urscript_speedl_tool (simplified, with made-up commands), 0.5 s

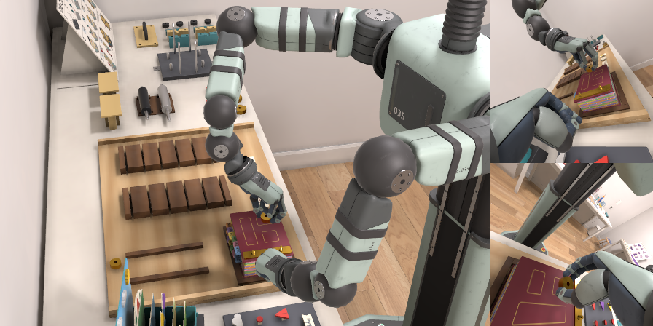R 53 977 1099, 0 100 0, 95 0 -31, 18, tips 12 23 104, 20 53 104, 5 55 105, -9 36 47. L 69 986 929, 5 93 37, 68 24 -69, 0, tips 18 -36 68, 15 -37 104, 5 -36 63, -8 -34 56. Base. Camera 1087, 0 60 80, 100 -1 0

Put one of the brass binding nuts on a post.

right: speedl(in_tool([-0.092, 0.088, -0.001, 0.00, 0.00, 0.00]), a=5)
right: rq_move(247)
right: set_thumb([0.001, 0.005, -0.001])
right: set_index([0.000, -0.004, 0.000])
right: set_middle([0.000, -0.004, 0.000])
right: set_ring([0.000, 0.000, 0.000])
left: speedl(in_tool([-0.001, 0.001, 0.000, 0.00, 0.00, 0.00]), a=5)
left: rq_move(255)
left: set_thumb([0.000, 0.000, 0.000])
left: set_index([0.000, 0.000, 0.000])
left: set_middle([0.000, 0.000, 0.000])
left: set_ring([0.000, 0.000, 0.000])
set_base([0.000, 0.000, 0.000])
